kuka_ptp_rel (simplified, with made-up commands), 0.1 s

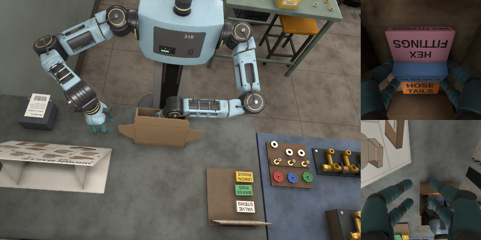R joints 61 63 -49 113 91 -102 -134, 432 -252 184, -2 18 -98, -100 0 2, 26, tips 18 -21 131, 19 21 131, -19 21 131, -19 -21 131. L joints 65 21 -89 108 66 -73 -93, 357 -58 25, 1 -29 -96, 100 1 0, 68, tips 19 41 131, 19 -43 131, -19 -44 131, -19 42 131. Torso joints 695. Base. Camera 832 -49 1062, -45 9 -89, -4 99 12

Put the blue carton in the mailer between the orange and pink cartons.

R: PTP_REL {A1 -0.04, A2 0.07, A3 0.02, A4 0.05, A5 0.03, A6 0.04, A7 -0.01}
R: GRIP(26.2)
L: PTP_REL {A1 0.00, A2 -0.05, A3 -0.01, A4 -0.01, A5 -0.02, A6 -0.02, A7 0.04}
L: GRIP(53.0)
